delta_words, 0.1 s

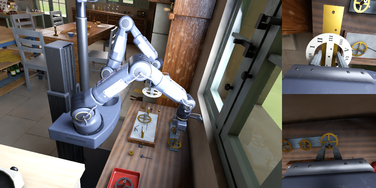R 281 660 725, 0 100 0, -17 0 -98, 25. L 150 599 1072, 0 100 0, -18 0 -98, 48. Base. Camera 750, 6 50 87, 99 -12 0

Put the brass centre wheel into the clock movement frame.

R down 1 near 1 tipaway 0 L up 2 close 10 B500500500
